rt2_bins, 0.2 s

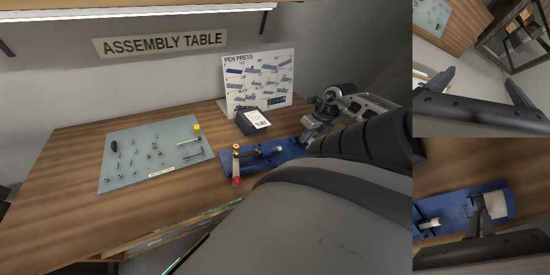R 142 -605 908, -1 -3 -100, -43 -90 3, 8. L 380 342 1440, 44 16 -88, -19 98 8, 110. Base. Head -39 48. Camera 102 -49 1338, 52 -42 -74, -62 -78 0

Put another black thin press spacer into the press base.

0 128 128 128 128 128 128 214 128 128 128 128 128 128 0 128 128 128 128 128
